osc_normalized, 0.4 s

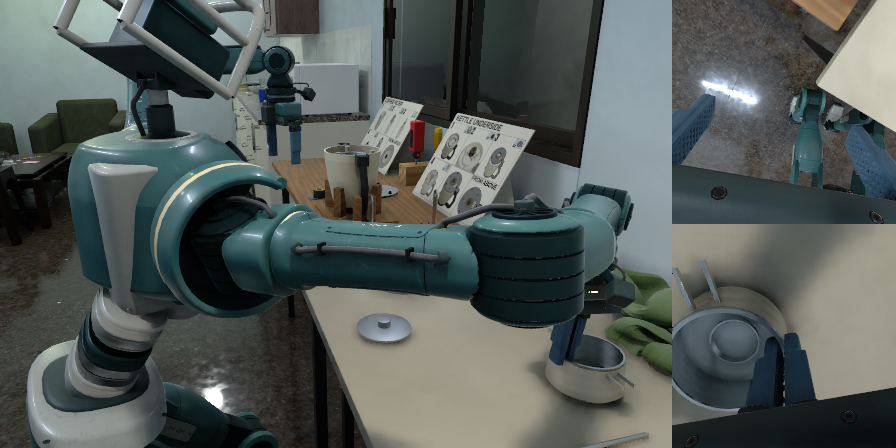R 444 -390 55, -11 4 -99, -95 30 12, 4. L 366 312 234, 0 0 -100, 0 -100 0, 110. Base. Camera -135 -745 455, 49 81 -32, 85 -52 -1

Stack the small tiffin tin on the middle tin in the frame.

[-0.002, 0.003, 0.059, 0.000, 0.000, 0.000, 0.99, 0.000, 0.000, 0.000, 0.000, 0.000, 0.000, -1.00, 0.000, 0.000, 0.000]
